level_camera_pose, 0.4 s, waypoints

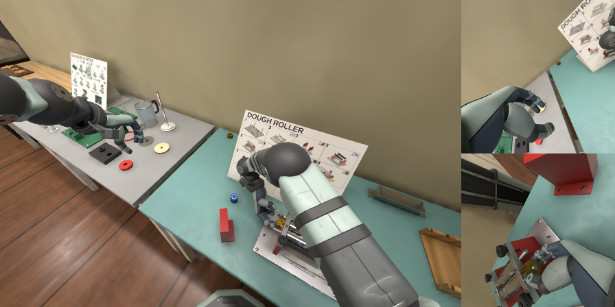R 154 537 229, 72 -9 -69, -22 91 -35, 21, tips 13 23 104, 20 57 105, 4 57 105, -8 36 47. L -262 310 336, 0 100 0, -17 0 -99, 30, tips 13 -18 104, 20 -60 105, 5 -60 105, -8 -34 55. Base. Camera 1481, 0 72 70, 100 0 0
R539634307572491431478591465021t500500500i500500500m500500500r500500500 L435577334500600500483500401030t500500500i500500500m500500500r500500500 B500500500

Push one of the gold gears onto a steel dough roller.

R539634307572491431478591465006t501515496i498491498m500491497r500499501 L435577334500600500483500401029r500501500
